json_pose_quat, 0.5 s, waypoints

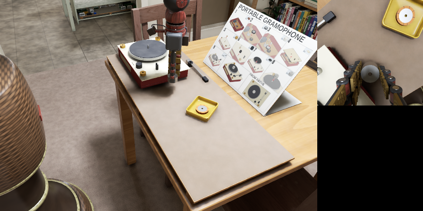R 684 -52 114, 0 0 -100, -56 -83 0, 35. Base. Camera 294 -766 658, 32 69 -65, 91 -42 0
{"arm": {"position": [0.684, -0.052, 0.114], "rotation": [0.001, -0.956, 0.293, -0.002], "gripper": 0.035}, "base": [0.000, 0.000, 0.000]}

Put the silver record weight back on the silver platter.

{"arm": {"position": [0.682, 0.034, 0.164], "rotation": [0.000, -0.991, -0.135, 0.001], "gripper": 0.025}}
